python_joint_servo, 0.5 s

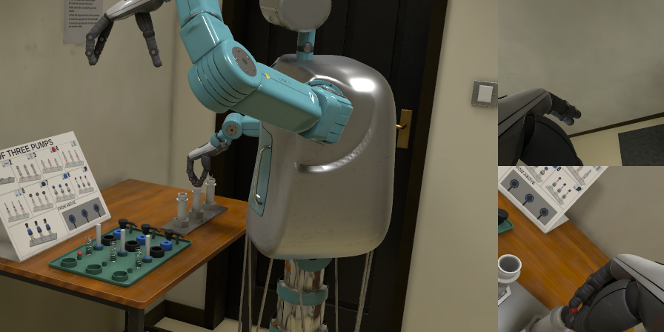R joints -49 40 45 112 46 -47 19, 241 -584 132, 1 0 -100, 87 -49 1, 3, tips 15 38 124, 21 59 126, 4 53 124. L joints 114 44 -55 106 83 -114 56, 433 224 605, 0 0 -100, -100 0 0, 96, tips 15 12 123, 21 -106 124, 4 -106 125. Torso joints 370. Base. Camera 357 1535 761, -13 -96 -26, -99 11 7
right.servo_j([-0.862, 0.691, 0.784, 1.954, 0.802, -0.825, 0.331])
right.gripper.move(0.003)
right.move_thumb(0.015, 0.038, 0.124)
right.move_index(0.021, 0.059, 0.126)
right.move_middle(0.004, 0.053, 0.124)
left.servo_j([1.988, 0.776, -0.968, 1.846, 1.452, -1.993, 0.978])
left.gripper.move(0.096)
left.move_thumb(0.015, 0.012, 0.123)
left.move_index(0.021, -0.106, 0.124)
left.move_middle(0.004, -0.106, 0.125)
torso.move(0.370)
base.move(0.000, 0.000, 0.000)

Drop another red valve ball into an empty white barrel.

right.servo_j([-0.862, 0.691, 0.783, 1.954, 0.801, -0.826, 0.332])
right.gripper.move(0.007)
right.move_thumb(0.015, 0.036, 0.124)
right.move_index(0.021, 0.061, 0.125)
right.move_middle(0.004, 0.055, 0.124)
